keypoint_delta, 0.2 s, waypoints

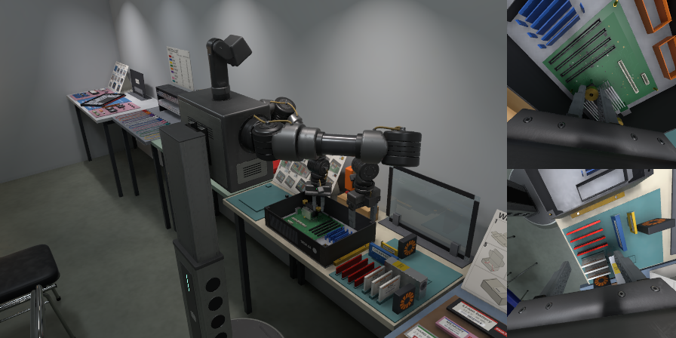R 333 822 1290, 0 100 0, 90 0 44, 80. L 225 969 1647, 0 100 0, -97 0 26, 22. Base. Camera 1054, -3 42 91, 100 7 0

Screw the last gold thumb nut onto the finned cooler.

R500500501 L501500501518500513481500488 B500500500
